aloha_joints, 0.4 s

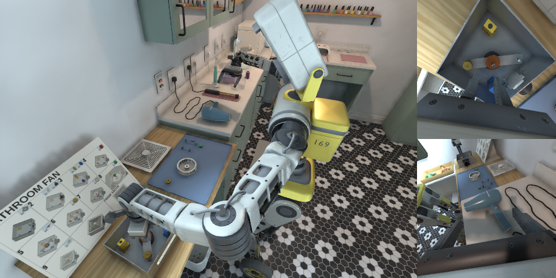R joints 71 72 -68 50 -43 101 -98, 442 -464 240, 14 81 -57, 98 -17 0, 110. L joints 98 77 -116 88 -87 73 32, 408 481 101, 0 0 -100, 37 -93 0, 32. Torso joints 458. Base. Camera 101 685 773, 29 -71 -64, -93 -38 0
[1.713, 1.345, -2.018, 1.530, -1.524, 1.266, 0.554, 0.29, 1.244, 1.260, -1.181, 0.872, -0.750, 1.757, -1.708, 1.00, 0.458, 0.000, 0.000, 0.000]

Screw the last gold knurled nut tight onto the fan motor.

[1.697, 1.250, -1.990, 1.589, -1.524, 1.269, 1.000, 0.34, 1.244, 1.260, -1.182, 0.873, -0.749, 1.757, -1.708, 1.00, 0.458, 0.000, 0.000, 0.000]
